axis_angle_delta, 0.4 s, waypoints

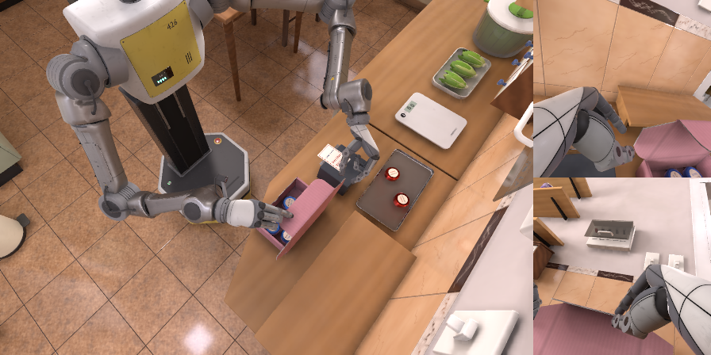R 689 -114 190, 71 57 -42, 51 0 86, 0, tips 17 42 134, 18 58 136, 7 49 67, -11 47 60. L 737 115 141, 7 -76 -65, -100 -9 0, 12, tips 15 -31 134, 17 -70 136, 7 -48 80, -11 -43 72. Base. Camera 806 -311 896, -29 31 -90, 74 67 -1

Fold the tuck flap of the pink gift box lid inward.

right position: -0.1 0.0 0.6; rotation: -0.10 0.99 0.00 3.4; gripper: 0.0; thumb: 0.1 1.3 -0.5; index: 0.2 -1.5 -0.6; middle: 0.0 0.0 0.0; ring: 0.0 0.0 0.0
left position: 0.0 0.0 0.0; gripper: 1.2; thumb: 0.0 0.0 0.0; index: 0.0 0.0 0.0; middle: 0.0 0.0 0.0; ring: 0.0 0.0 0.0
base: 0.0 0.0 0.0
